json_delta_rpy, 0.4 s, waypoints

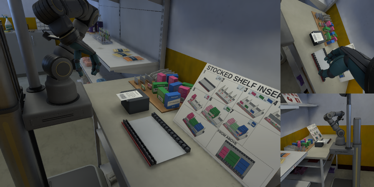R 146 -238 272, -4 -24 -97, 95 29 -11, 33, tips 13 17 105, 18 62 106, 3 62 105. Base. Camera 45 -867 495, 39 81 -44, 90 -43 3

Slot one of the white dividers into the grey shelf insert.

{"arm": {"position": {"x": 106.7, "y": 87.2, "z": -28.7}, "rotation": {"roll": -7.1, "pitch": 2.3, "yaw": 14.9}, "grip": 0.19, "thumb": {"thumb_x": 0.0, "thumb_y": 7.9, "thumb_z": 0.0}, "index": {"index_x": 0.0, "index_y": -10.5, "index_z": -0.4}, "middle": {"middle_x": 0.0, "middle_y": -9.3, "middle_z": -0.4}}}
